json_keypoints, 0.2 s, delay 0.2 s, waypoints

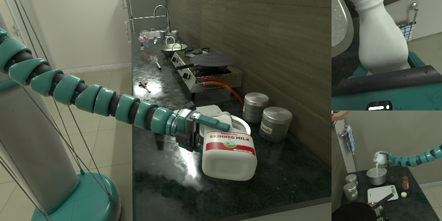R 878 -22 151, 99 -16 -3, 2 -6 100, 89. Camera 928 -419 485, -39 76 -52, 91 42 -7
{"arm": {"points": [759.5, -2.6, 153.9, 877.0, -18.7, 96.3, 878.8, -25.4, 205.3]}}

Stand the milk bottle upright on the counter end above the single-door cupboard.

{"arm": {"points": [759.8, -6.9, 163.9, 872.2, 1.8, 96.9, 882.3, -44.6, 191.4]}}
